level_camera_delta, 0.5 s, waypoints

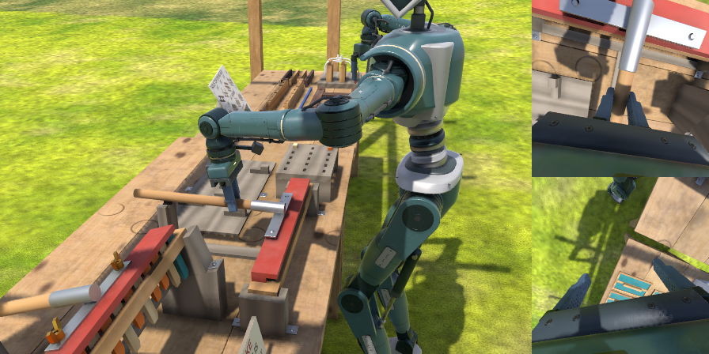R 376 437 1809, 1 100 0, -92 1 -39, 110. L -94 557 1031, 16 99 -4, -23 0 -97, 23. Base. Camera 703, -1 43 90, 100 3 0

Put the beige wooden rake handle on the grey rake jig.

R500500500 L499507501500500501477 B500500500
